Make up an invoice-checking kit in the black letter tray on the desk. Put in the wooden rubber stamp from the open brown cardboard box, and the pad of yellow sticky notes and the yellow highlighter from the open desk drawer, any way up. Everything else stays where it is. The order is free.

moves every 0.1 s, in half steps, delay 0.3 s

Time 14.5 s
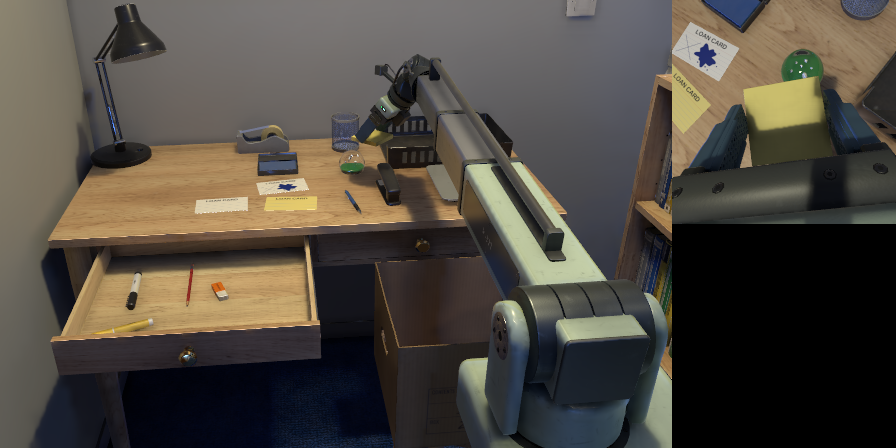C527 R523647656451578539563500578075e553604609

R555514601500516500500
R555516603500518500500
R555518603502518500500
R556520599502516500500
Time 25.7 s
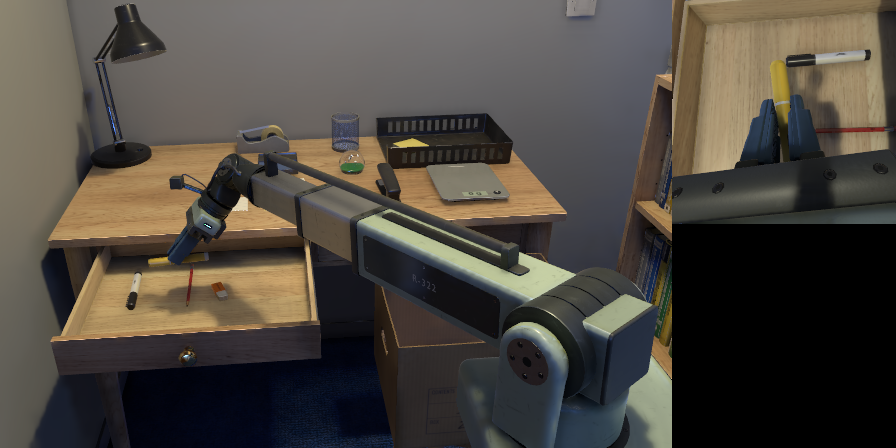C527 R416675553437576486478500598015e468630542

R577460575500518500500
R579460577500518500500
R577464575500518500500
R579466575500518500500
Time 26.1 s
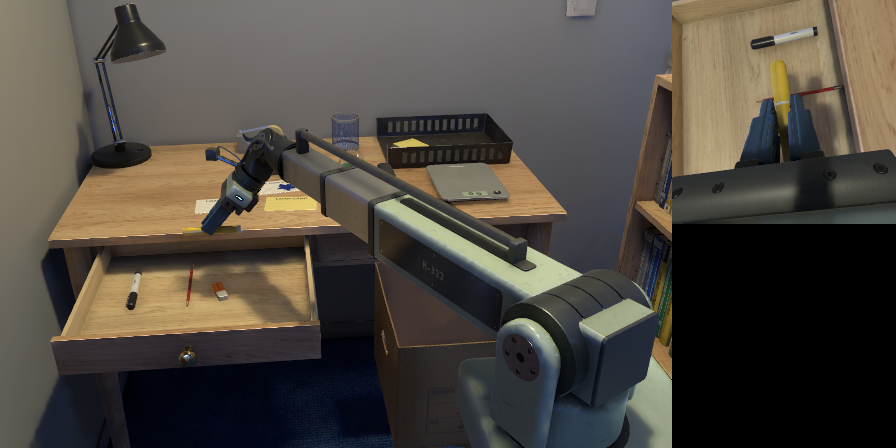C527 R432666569435576494491500600015e482622551

R579468577500518500500
R579470579500520500500
R579474579502520500500
R584476583502520500500
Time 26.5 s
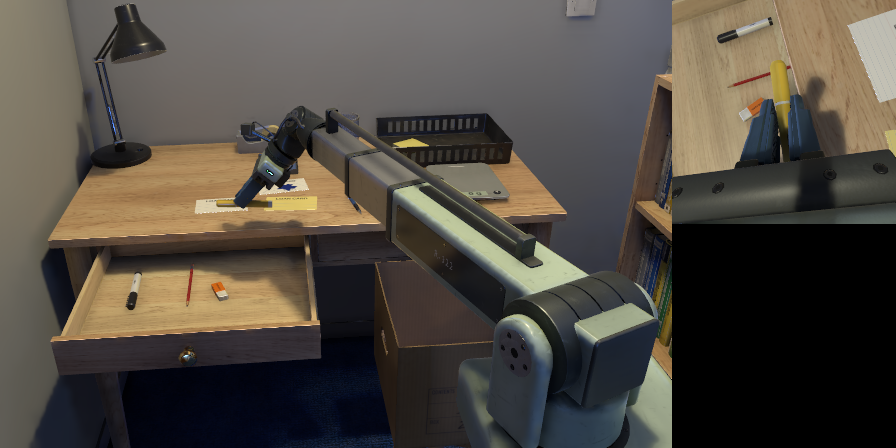C527 R449658585435576502504500600015e497615561

R581478581500518500500
R579482581500518500500
R580484583500518500500
R582486583500520500500
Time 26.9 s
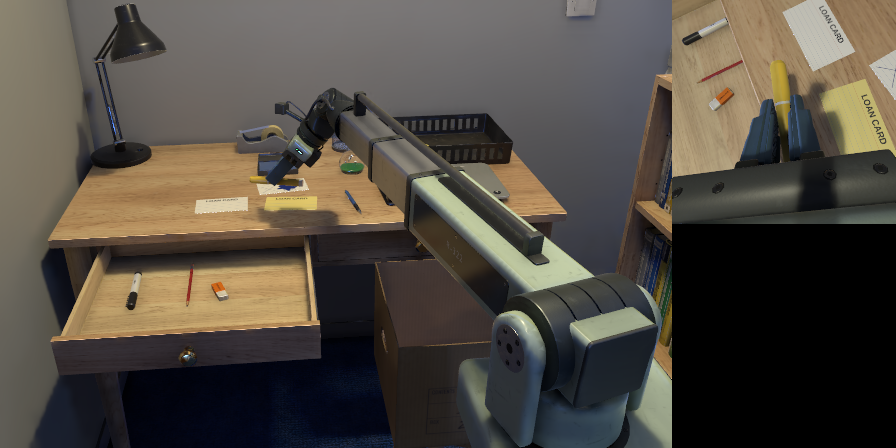C527 R467652603436576513519500598015e514609574

R582488583500520500500
R582490585500520500500
R582492585502518498500
R584494585502520498500
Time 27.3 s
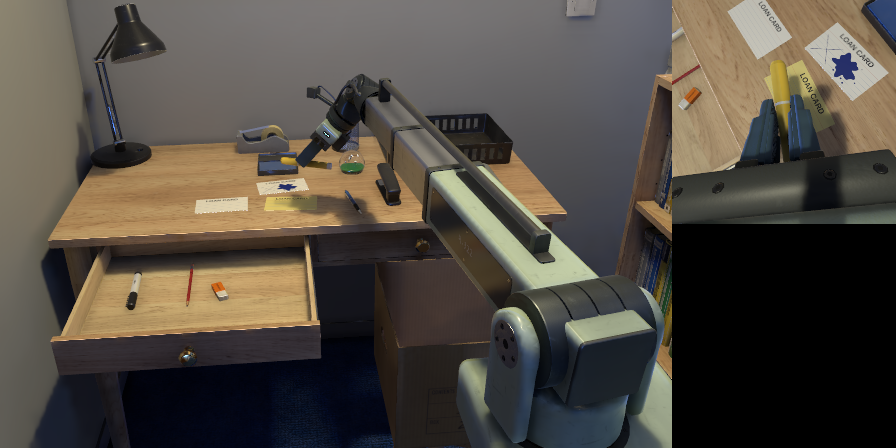C527 R482649618438576520530501595015e524607583

R580496583500520500500
R582496585500518500500
R582498585500518500500
R580498583500518500500
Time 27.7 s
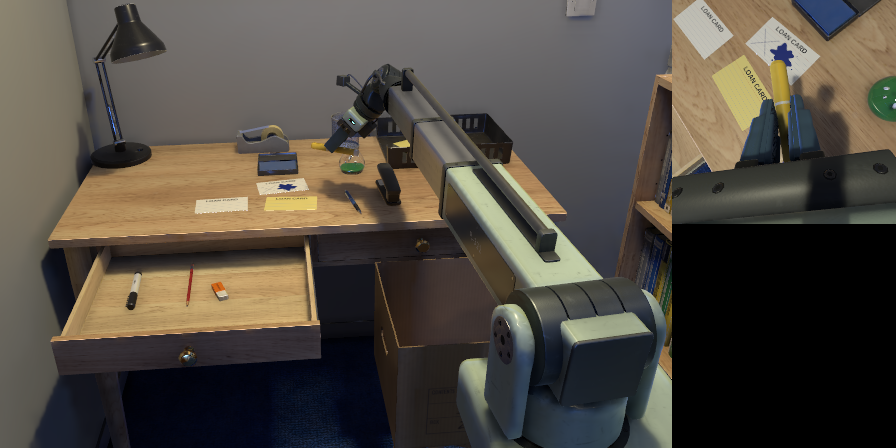C527 R499647636441576528543500590015e537605595

R582502585500520500500
R582502585500520498500
R582504583500520498500
R582506583500518500500
